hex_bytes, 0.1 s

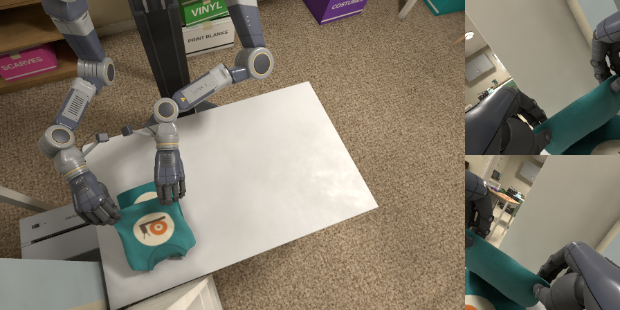R -284 759 135, 37 85 -37, 39 -50 -77, 3, tips 16 43 122, 19 61 126, 4 61 126, -13 53 121, -27 55 109. L -157 759 180, -4 85 -53, -17 52 84, 2, tips 16 -43 121, 19 -61 125, 3 -60 125, -13 -55 122, -28 -57 110. Base. Camera 922, 4 92 38, 100 -4 0

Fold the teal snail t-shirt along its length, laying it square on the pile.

8047B880F7E6804800FFF80080080080080080080080080080080080080080080080984A80F8267FF805FFF800800800800800800800800800800800800800800800800800800
